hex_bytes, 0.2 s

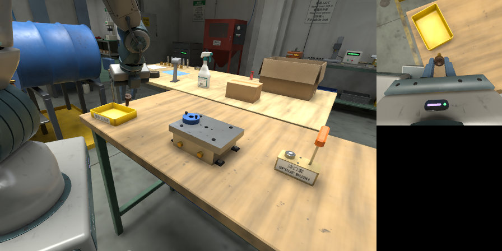R -203 204 613, -29 87 41, 81 0 58, 25. Base. Camera 342, 2 46 89, 100 -4 0

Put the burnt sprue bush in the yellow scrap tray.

8FD6CC9637C48FC86FFF1800800800
